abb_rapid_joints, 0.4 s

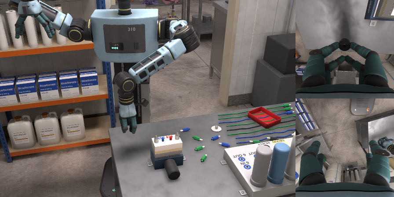R joints 167 58 -130 96 -51 116 123, 362 -332 489, 0 0 -100, 0 100 0, 112, tips 19 -66 131, 19 66 131, -19 66 131, -19 -66 131. L joints 102 13 -119 83 -74 66 82, 492 34 117, 0 0 -100, 95 31 0, 20, tips 18 18 131, 19 -19 131, -19 -5 127, -19 6 127. Torso joints 771. Base. Camera 1599 171 908, -86 -4 -50, -3 100 -2
T_ROB_R: MoveAbsJ [166.8,58.3,-129.6,96.3,-51.4,115.7,123.3], vmax, fine, tool0;
T_ROB_R: g_MoveTo 111.7;
T_ROB_R: Set_thumb [18.6,-65.9,131.1];
T_ROB_R: Set_index [18.6,65.7,131.2];
T_ROB_R: Set_middle [-18.6,65.7,131.2];
T_ROB_R: Set_ring [-18.6,-65.7,131.2];
T_ROB_L: MoveAbsJ [102.3,13.2,-119.0,83.2,-73.9,66.1,81.7], vmax, fine, tool0;
T_ROB_L: g_MoveTo 19.9;
T_ROB_L: Set_thumb [18.5,17.6,130.5];
T_ROB_L: Set_index [18.6,-18.6,130.9];
T_ROB_L: Set_middle [-18.6,-5.0,126.7];
T_ROB_L: Set_ring [-18.6,6.3,126.9];
Set_torso [771.2];
Set_base [0.0,0.0,0.0];

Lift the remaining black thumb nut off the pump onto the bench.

T_ROB_R: MoveAbsJ [166.9,58.3,-129.6,96.4,-51.4,115.7,123.4], vmax, fine, tool0;
T_ROB_L: MoveAbsJ [92.0,8.8,-122.9,77.0,-79.9,58.9,76.8], vmax, fine, tool0;
T_ROB_L: g_MoveTo 5.4;
T_ROB_L: Set_thumb [18.5,3.5,125.3];
T_ROB_L: Set_index [18.6,3.8,121.4];
T_ROB_L: Set_middle [-18.6,5.8,121.1];
T_ROB_L: Set_ring [-18.6,-4.0,121.8];
